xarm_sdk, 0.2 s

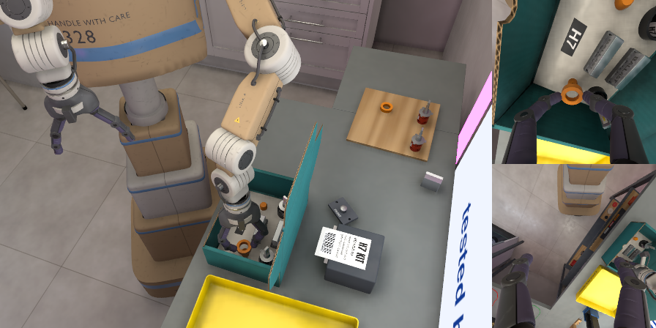R 343 -51 338, 0 0 -100, 0 100 0, 126, tips 0 -74 146, 0 74 147. L 495 215 56, 18 0 -98, 0 100 0, 31, tips 0 21 146, 0 -26 146. Base. Camera 950 209 985, -60 4 -80, 17 98 -7
right.set_servo_cartesian([343.3, -51.5, 337.8, -179.9, -0.1, -180.0])
right.set_gripper_position(850)
right.move_thumb(0.0, -74.4, 146.1)
right.move_index(0.0, 73.6, 146.7)
left.set_servo_cartesian([495.4, 215.5, 56.2, -179.9, 10.2, -179.9])
left.set_gripper_position(207)
left.move_thumb(0.0, 20.9, 145.6)
left.move_index(0.0, -26.4, 146.4)
base.move(0.0, 0.0, 0.0)

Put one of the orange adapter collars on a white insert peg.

right.set_servo_cartesian([343.2, -51.7, 337.9, -179.9, 0.0, -180.0])
left.set_servo_cartesian([495.2, 216.7, 39.3, -179.9, 10.4, -179.8])
left.set_gripper_position(105)
left.move_thumb(0.0, 15.8, 144.4)
left.move_index(0.0, -18.3, 144.3)
base.move(-0.1, 0.0, 0.0)
